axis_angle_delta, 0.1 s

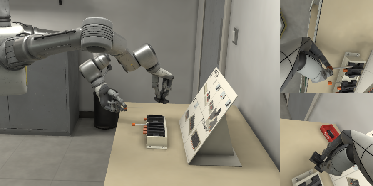R 678 -300 134, 3 0 -100, 96 27 3, 3, tips 16 37 134, 25 57 135, 7 56 135, -11 46 60. L 518 -252 79, 49 -83 -27, -6 -35 94, 0, tips 17 -39 134, 18 -59 135, 7 -48 68, -11 -46 60. Base. Camera -53 -1755 645, 38 88 -30, 92 -39 2

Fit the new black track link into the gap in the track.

right position: -1.7 -2.3 -0.2; rotation: 0.01 0.00 1.00 14.0; gripper: 0.0; thumb: -0.1 1.5 -0.5; index: -0.2 -0.7 -0.3; middle: -0.1 -0.8 -0.4; ring: 0.0 0.0 0.0
left position: -1.4 -3.2 -0.9; rotation: -0.13 -0.05 -0.99 3.0; thumb: -0.3 -3.2 -1.5; index: 0.6 3.1 -1.7; middle: 0.0 0.0 0.0; ring: 0.0 0.1 0.1
base: 0.0 0.0 0.0
